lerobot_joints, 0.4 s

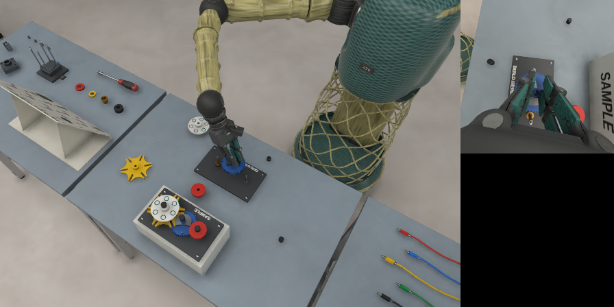R joints 92 47 89 92 110 70 -45, 824 -155 129, 3 47 -88, 100 -6 0, 16. Torso joints 567. Camera 1325 259 1173, -41 -35 -84, -65 76 0
{"j1.pos": 91.9, "j2.pos": 46.9, "j3.pos": 89.5, "j4.pos": 92.0, "j5.pos": 110.4, "j6.pos": 70.3, "j7.pos": -44.6, "grip.pos": 15, "t1.pos": 566.6}

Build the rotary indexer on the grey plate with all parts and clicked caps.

{"j1.pos": 91.1, "j2.pos": 46.9, "j3.pos": 89.0, "j4.pos": 92.0, "j5.pos": 109.9, "j6.pos": 69.3, "j7.pos": -45.0, "grip.pos": 0, "t1.pos": 566.7}
